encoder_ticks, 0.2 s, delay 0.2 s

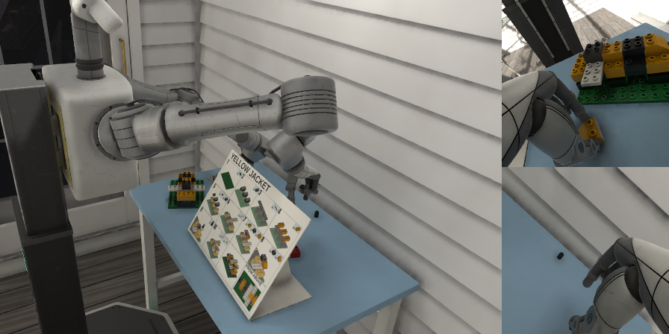R joints 100 74 -114 119 -126 40 -104, 561 -251 903, 0 0 -100, 98 17 0, 28, tips 13 20 134, 16 81 135, 7 47 80, -11 43 71. L joints 63 28 -74 96 104 -100 -91, 470 68 765, -2 21 -98, 100 9 0, 13, tips 15 -31 134, 18 -72 135, 7 -48 68, -11 -47 60. Torso joints 683. Base. Camera -170 -1097 1572, 49 74 -46, 85 -52 6
3190,2891,750,3397,617,2505,864,28,13,20,134,16,81,135,7,47,80,-11,43,71,2770,2365,1210,3138,3228,913,1017,13,15,-31,134,18,-72,135,7,-48,68,-11,-47,60,683,0,0,2048

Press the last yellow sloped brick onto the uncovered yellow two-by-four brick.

3190,2891,750,3397,617,2504,864,28,14,20,134,16,81,135,7,47,79,-11,43,71,2767,2363,1207,3135,3223,915,1015,0,21,-66,119,23,-37,120,7,-48,68,-11,-46,60,683,0,0,2048
